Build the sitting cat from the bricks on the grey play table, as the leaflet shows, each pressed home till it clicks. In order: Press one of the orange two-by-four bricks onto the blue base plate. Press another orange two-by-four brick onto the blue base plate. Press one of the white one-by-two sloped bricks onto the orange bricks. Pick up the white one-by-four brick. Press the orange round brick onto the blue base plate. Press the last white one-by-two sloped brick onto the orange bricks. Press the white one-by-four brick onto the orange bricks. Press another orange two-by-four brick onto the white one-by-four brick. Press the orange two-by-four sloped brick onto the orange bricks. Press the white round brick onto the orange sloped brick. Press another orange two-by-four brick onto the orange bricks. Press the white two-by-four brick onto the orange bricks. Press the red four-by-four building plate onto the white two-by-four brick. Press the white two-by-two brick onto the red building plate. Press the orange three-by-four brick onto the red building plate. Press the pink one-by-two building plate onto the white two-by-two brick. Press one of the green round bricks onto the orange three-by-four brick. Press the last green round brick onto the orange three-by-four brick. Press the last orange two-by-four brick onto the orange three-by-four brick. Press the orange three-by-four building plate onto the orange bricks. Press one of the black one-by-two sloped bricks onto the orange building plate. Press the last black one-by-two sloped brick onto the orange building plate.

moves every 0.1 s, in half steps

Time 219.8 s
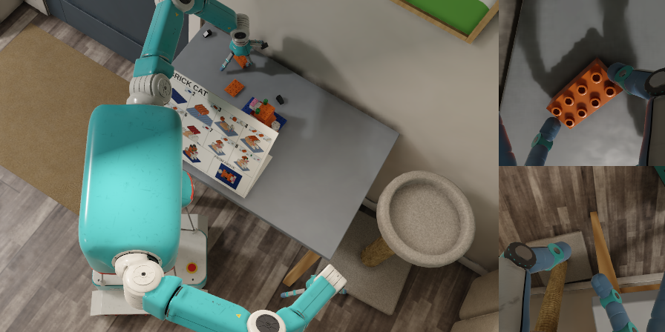C566 R591908318500600500493500600030t500479623i596500609m500521623r404500608e539824279 L536924544513599510559500419061t500537623i596500609m500462623r406500611e475826525

L498508500t500476491i495500504m500534486r502500502
Lt500475490i495500504m500534485r503500502
Lt500475490i495500504m500535485r502500502
L498500500t500474490i495500504m500536484r502500502
L498486498i494500504m500537483r504500503
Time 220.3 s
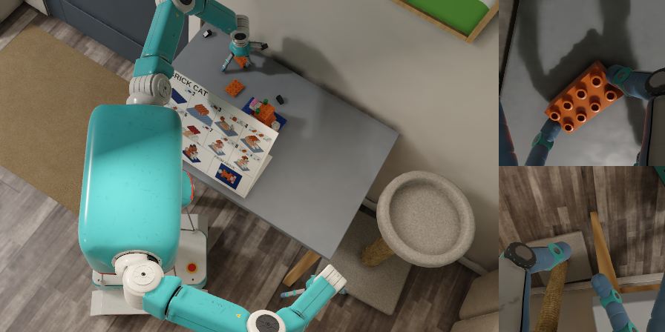C566 R591908318500600500493500600030t500479623i596500609m500521623r404500608e539824279 L536926544513599510559500420057t500535622i589500615m500464622r411500614e475827525

L501470494498504500500t500473489m500538482r503500502
L509454471498516500500t500472488i496500502m500539481
L515444446500528500500t500471488i496500502m500540480
L520446428500538500500t500471487i495500503m500541479
L524450417500546500500t500470486i495500503m500542478
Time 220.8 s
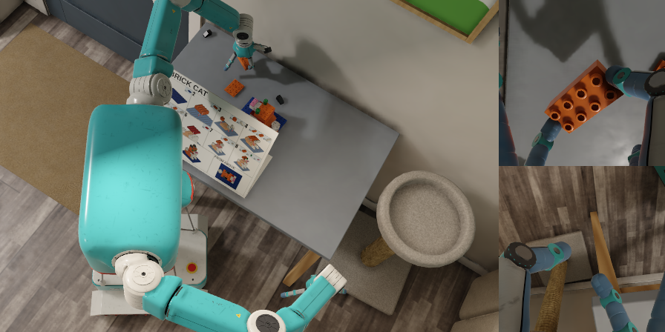C566 R591908318500600500493500600030t500479623i596500609m500521623r404500608e539824279 L539914534514599506543500410057t500535622i582500619m500464622r416500618e473821525

L525452411500550500500t500469486i495500502m500543477r498500498
L527454411500548500500t500469485m500544476
L527454413498548500500t500468485i497500501m500545475r498500499
L525454413498548500500
L525454411500548500500
